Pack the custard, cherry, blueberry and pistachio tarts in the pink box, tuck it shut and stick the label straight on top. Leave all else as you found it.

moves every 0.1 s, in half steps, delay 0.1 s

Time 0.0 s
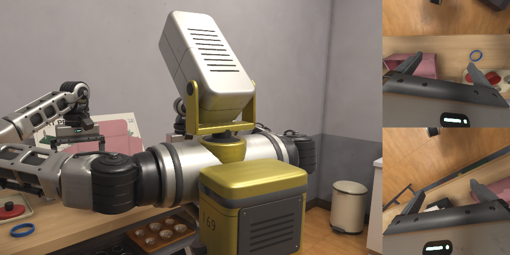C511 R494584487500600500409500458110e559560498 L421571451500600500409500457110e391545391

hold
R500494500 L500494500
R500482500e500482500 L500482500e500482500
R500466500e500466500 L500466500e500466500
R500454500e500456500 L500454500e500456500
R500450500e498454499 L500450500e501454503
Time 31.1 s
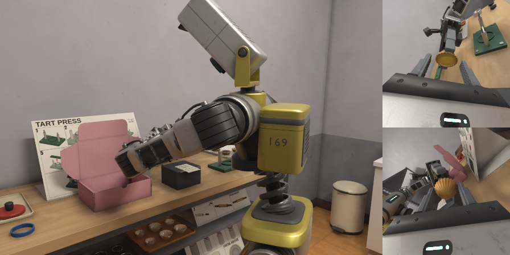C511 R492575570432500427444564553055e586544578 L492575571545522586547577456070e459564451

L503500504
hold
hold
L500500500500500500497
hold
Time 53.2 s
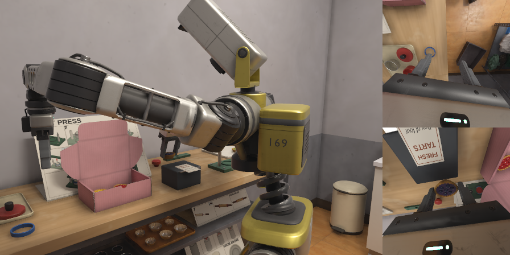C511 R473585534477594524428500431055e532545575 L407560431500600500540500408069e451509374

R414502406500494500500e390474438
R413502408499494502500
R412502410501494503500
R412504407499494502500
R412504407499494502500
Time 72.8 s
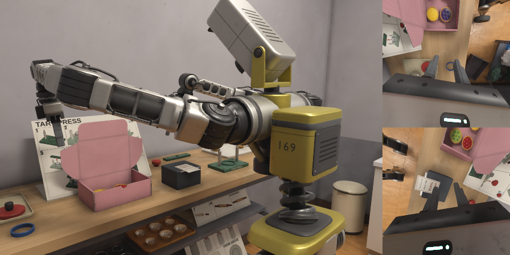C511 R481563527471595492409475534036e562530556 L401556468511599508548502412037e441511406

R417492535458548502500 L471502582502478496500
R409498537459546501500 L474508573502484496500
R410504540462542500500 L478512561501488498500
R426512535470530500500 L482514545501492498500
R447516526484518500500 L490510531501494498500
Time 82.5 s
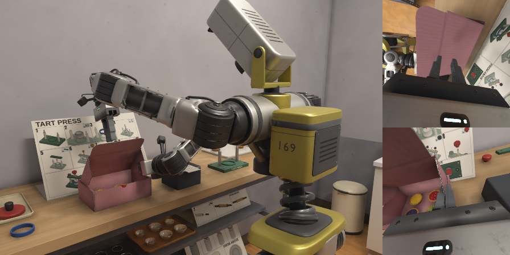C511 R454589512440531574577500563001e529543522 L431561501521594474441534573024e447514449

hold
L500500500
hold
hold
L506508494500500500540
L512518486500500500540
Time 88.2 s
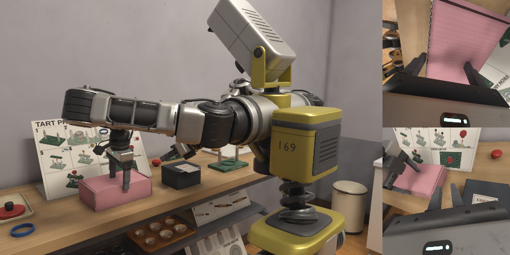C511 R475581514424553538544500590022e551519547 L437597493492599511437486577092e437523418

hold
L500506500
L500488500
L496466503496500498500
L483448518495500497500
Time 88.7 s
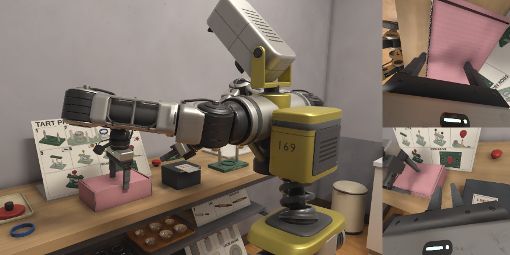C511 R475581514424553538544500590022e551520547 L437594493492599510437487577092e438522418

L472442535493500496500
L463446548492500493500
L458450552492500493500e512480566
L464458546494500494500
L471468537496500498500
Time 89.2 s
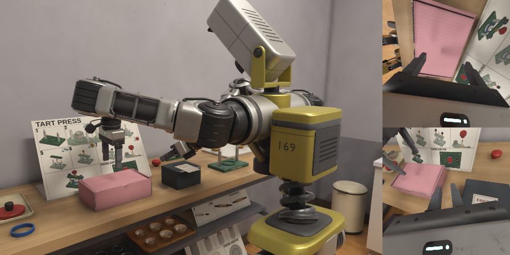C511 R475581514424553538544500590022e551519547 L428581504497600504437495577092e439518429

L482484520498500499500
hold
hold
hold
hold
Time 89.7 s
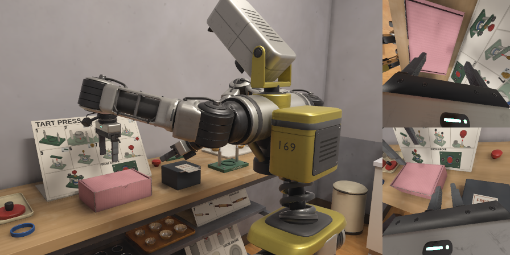C511 R475581514424553538544500590022e551519547 L425578508498600503437496578092e441517435

L500500500 B499500500
B490500500
B476500500
B462500500
B458500500
B464500500
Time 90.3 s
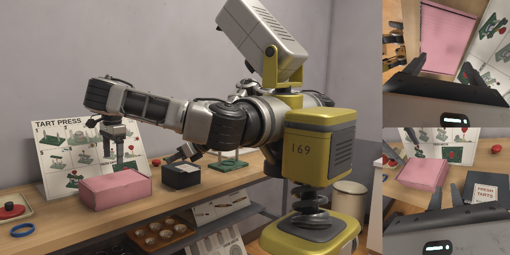C511 R484581503424553538544500590022e560519537 L435578497497600503437496577092e450517425

B480500500
hold
hold
hold
hold
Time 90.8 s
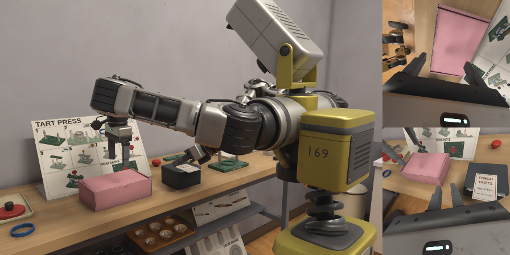C511 R487581500424553538544500590022e563519533 L438579493498600503437496577092e453517421

hold
hold
R505500503507494495534
R512500504516488491500
R519500508526482485500
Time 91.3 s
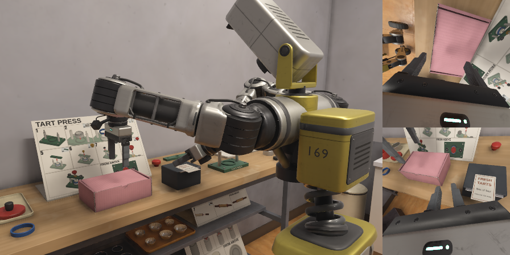C511 R488581500424553537540493591055e564518533 L438578493498600503437496577092e453517421

R524502511535476478500
R529502513541470474500e508450489
R533502515542468473500e510442485
R533500515542468473500e511444483
R534502516544466474500e511448483
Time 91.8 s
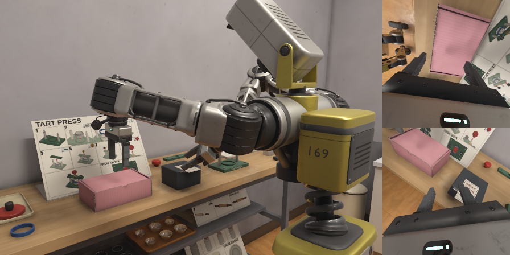C511 R495581503426556537513457590056e566507531 L438578493498600503437496577092e453517421

R537504515542466473500e510452481
R537506515541468474500e508456477
R536512517541468474500e507470483
R534516516537470477500e512494504
R526518514528478481500e513512518
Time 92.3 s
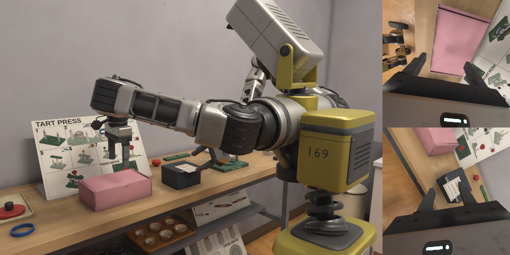C511 R506584508429559537471426561056e569496527 L438578493498600503437496577092e453517421

R519518510518486487500e509520521
R511510506510492494500e505514512
Re502504505
hold
hold
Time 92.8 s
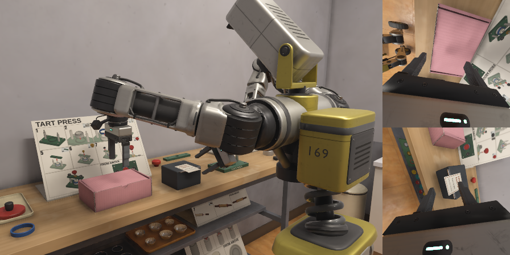C511 R509586509430560538462423552056e570499530 L438578493498600503437496577092e453517421

R493508510500498500500e511518517
R486516522500496500500e521534532
R484518530498496499500e528540536
R482516529500496500500e528538533
R481514526e523538528
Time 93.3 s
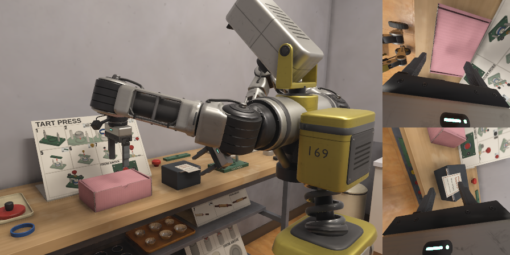C511 R505589515429560536460423551056e575506537 L438578493497600503437496577092e453517421

R482510525e522534526
R484508521e517528518
R488508518e513520514
R492504511e506510506
Re502502501
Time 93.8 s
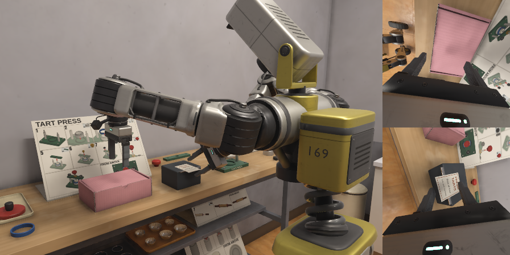C511 R501592520429560536461423550056e579513541 L438578493497600503437496577092e453517421

hold
hold
R500500500500500500460 L500500500500500500460
R500500500500500500460 L500500500500500500460
R500500500500500500460 L500500500500500500460
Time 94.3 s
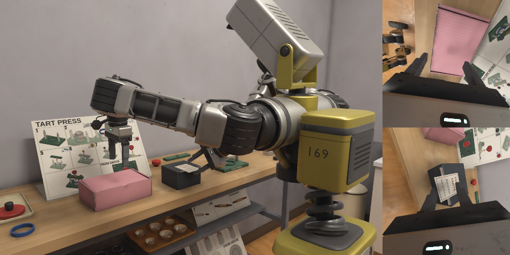C511 R502592519429561535460424551017e579513541 L438578493497600503437496577056e453517421

R493496510502502501483 L499502502500500500460
L499502502500500500460
R499506502 L500500500500500500483
R499504502 L497500501
R498492504e512504507 L488498514
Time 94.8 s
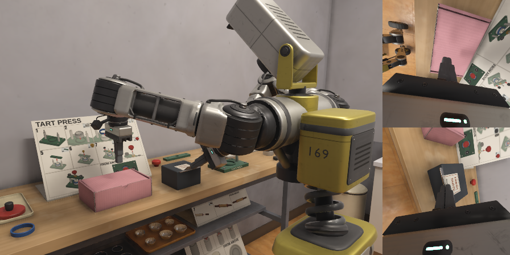C511 R501591520429560536461423550000e579513541 L438578493497600503437496577000e453517421

R497478505e526506514 L475496530
R494466506e529502513 L461496547
R495462504e527496510 L452500556
R500452500e527480505 L457504550
R501446494e518466496 L469506536500500500500
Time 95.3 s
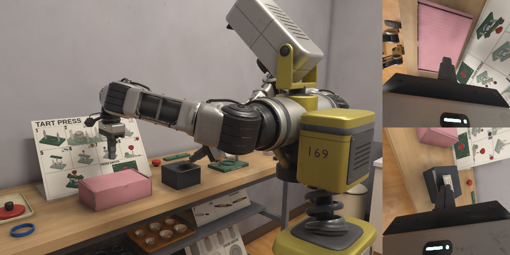C511 R501584521429560536460423551000e584513543 L429578504498600503437496577000e457519433

R490448481e498462487 L483504518
R469454470504498502500e471470478 L494502506
R430474465506498506500e435488469
R398496466506500506500e407510461
R383502464508500507500e399522452
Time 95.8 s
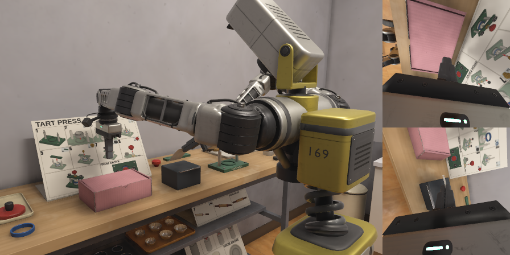C511 R490573514427558537462421548000e579506538 L426578507498600503437496577000e462522442

R381502463510498507500e405524444
R381500463510498507500e412526439
R380500465507498508500e418530433
R382502466507500508500e424538430
R388508467508500507500
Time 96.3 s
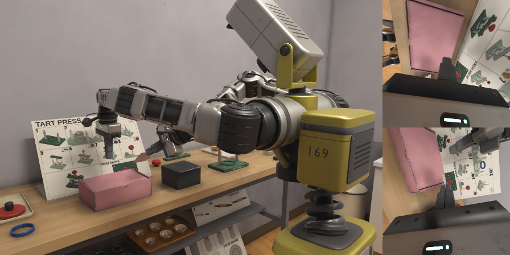C511 R458573505424550540466415542000e554512523 L426578507498600503437496577000e461522442

R402516470508498507500
R417524473506498506500
R436526479504498505500
R455524487e477552463
R475516496e493542487
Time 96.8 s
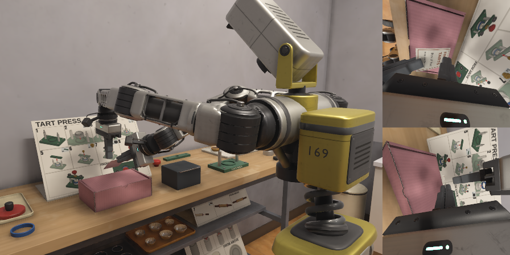C511 R436578498421545543470412537000e540525505 L426578507498600503437496577000e461522442

hold
hold
L500502500
R500502500 L500504500
R506512497 L501512498
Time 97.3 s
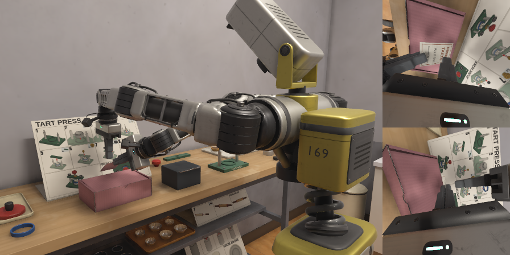C511 R434580497421545542470412537000e539531503 L426579507498600503437496577000e462522442

R512522491 L503522495
R513530489 L506532494
R514532487 L506538494
R514532487 L506540494
R510530490502502501500 L506538494
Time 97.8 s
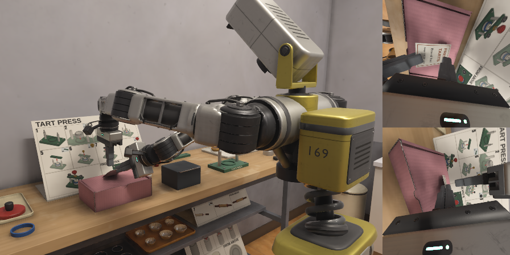C511 R437586495421544542470412537000e539533503 L427586506498600503437496577000e460525440

R507528492 L503532495
R505522496500500500500e502522501 L503526495
R503512499 L502522496
L501516498
L500512500
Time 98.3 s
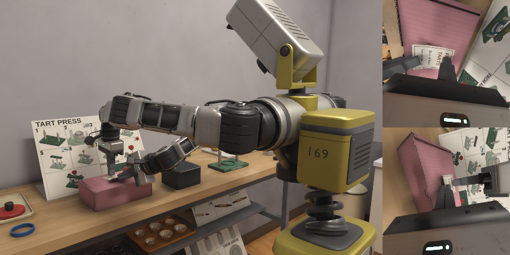C511 R438592493421544543470412536000e539538503 L428594505498600503437496577000e458528438

L500512500
L500514500
L500516500
hold
hold
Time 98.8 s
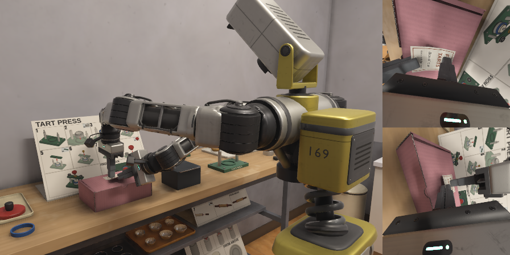C511 R438591494421544543470412536000e539538503 L428595505498600503437496577000e458529438

hold
R501502498500500500514
R501502498500500500513
hold
hold
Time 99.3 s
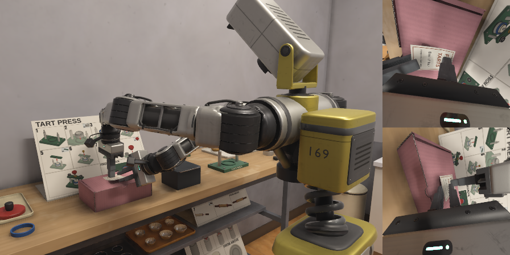C511 R438592493421544543470412536013e539538503 L428595505497600503437496577000e458529438

R500498500
R507490490
R518482480 L500512500
R531476480498500499500
R544472490496500498500 L500510500
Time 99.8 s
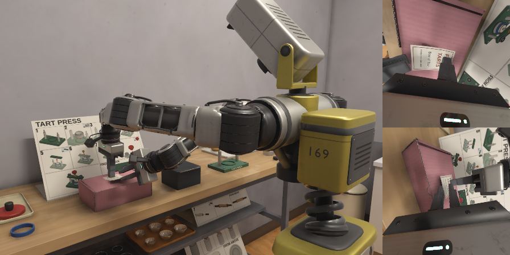C511 R441589490421544543470412536013e539536504 L428595505498600503437496577000e458529438

R563468514494500494500 L500498500
R579466534493500492500 L504486497
R590460544490502493500 L519480478
R593458543490502493500 L533484461
R591460542490500493500e569450567 L524504468
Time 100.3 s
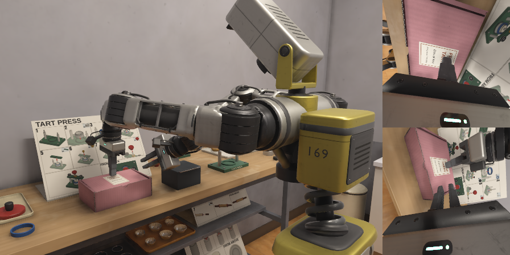C511 R461579496424551540466416542013e548525519 L431593502498600503437496577000e457527435

R587464540490500493500 L508522489
R572470534492500493500 L502526501
R554478527494500494500 L500518500
R528490515 L500512500
R508500507499502497500
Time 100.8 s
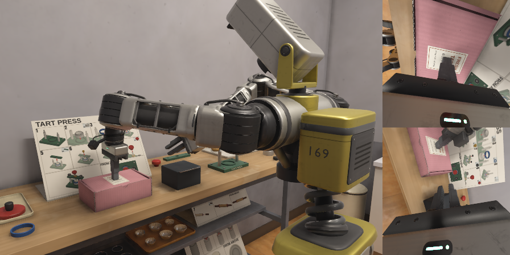C511 R481571504426557536462421548013e566515534 L433596499497600503437496577000e455527429

hold
R497500501 L500510500
L500496500
L505484496
L519478478
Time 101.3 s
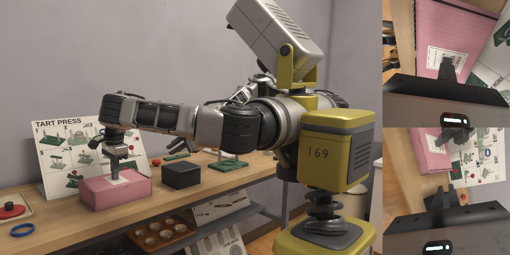C511 R481571505427558536461421548013e567515535 L433594499498600503437497577000e454526429

L533484461
L523506469
L508522489
L501526498
L498518499
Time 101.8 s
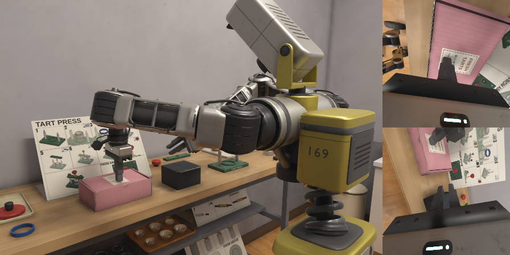C511 R481571505427558536461421548013e567515535 L438596493498600503437496577000e452525422

L500510500
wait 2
L500508500
L500492500
L500476500
L499476502
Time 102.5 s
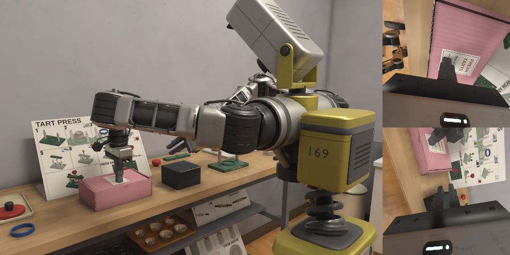C511 R481571505427558536461421548013e567515535 L438595493498600503437497577000e452524422

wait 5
L500500500
hold
hold
R500500500500500500540 L494484490500500500540
R500500500500500500540 L486466476500500500540
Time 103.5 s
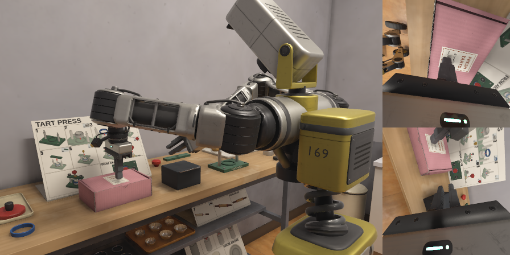C511 R481571505427558536461421548013e567515535 L437592493498600503437496577000e452524422

R500500500500500500540 L474446459500500500540
R500500500500500500533 L469434447500500500540
L467428443e498466449
L469430444
L475442454
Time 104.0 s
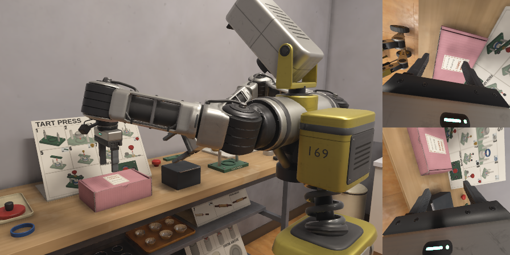C511 R481571505427558536461421548080e567515535 L430576481498600503437496577080e451516408

L481458467
L491478484
hold
hold
hold
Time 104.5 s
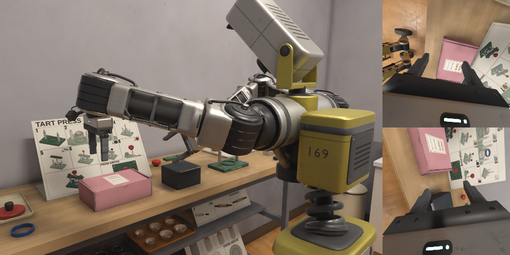C511 R481571505427558536461421548080e567515535 L427568475498600503437496577080e451514405

hold
hold
hold
hold
hold
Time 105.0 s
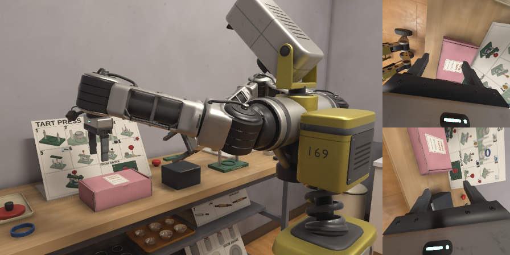C511 R481571505427558536461421548080e567515535 L427568475498600503437496577080e451514405

hold
hold
hold
hold
hold
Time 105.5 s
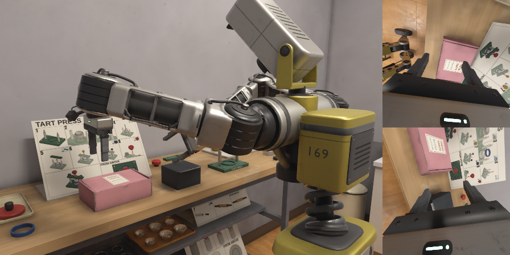C511 R481571505427558536461421548080e567515535 L427568475498600503437496577080e451514405

done
